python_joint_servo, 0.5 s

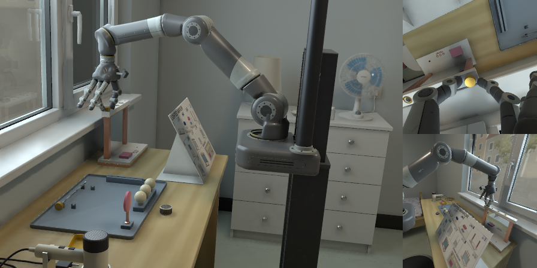R joints 12 42 -3 61 -25 91 -107, 723 -158 259, 0 -1 -100, 41 91 0, 32, tips 0 -29 176, 30 124 157, 0 27 178, -30 124 157. Torso joints 693. Base. Camera 86 1724 653, 12 -96 -25, -99 -14 5
arm.servo_j([0.204, 0.739, -0.053, 1.066, -0.442, 1.594, -1.874])
arm.gripper.move(0.032)
arm.move_thumb(0.000, -0.029, 0.176)
arm.move_index(0.030, 0.124, 0.157)
arm.move_middle(0.000, 0.027, 0.178)
arm.move_ring(-0.030, 0.124, 0.157)
torso.move(0.693)
base.move(0.000, 0.000, 0.000)

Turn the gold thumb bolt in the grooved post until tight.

arm.servo_j([0.287, 0.738, 0.102, 1.069, -0.549, 1.593, -2.604])
arm.move_thumb(0.000, -0.028, 0.176)
arm.move_ring(-0.030, 0.124, 0.158)
